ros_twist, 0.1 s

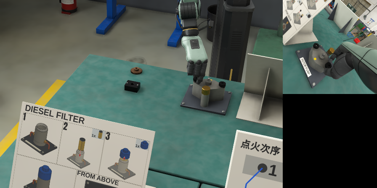R 71 368 92, 0 0 -100, -20 98 0, 15, tips 21 33 149, 20 81 150, 8 53 84, -13 50 75. Base. Camera 312 1957 1099, -1 -82 -57, -100 0 2

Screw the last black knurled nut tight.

twist: {linear: {x: 0.000, y: 0.000, z: 0.000}, angular: {x: 0.00, y: 0.00, z: 0.00}}
gripper: {position: 0.015}
thumb: {thumb_x: -0.071, thumb_y: 0.022, thumb_z: 0.000}
index: {index_x: 0.069, index_y: -0.021, index_z: 0.000}
middle: {middle_x: 0.000, middle_y: 0.000, middle_z: 0.000}
ring: {ring_x: 0.000, ring_y: 0.000, ring_z: 0.000}
cmd_vel: {linear: {x: 0.000, y: 0.000}, angular: {z: 0.00}}
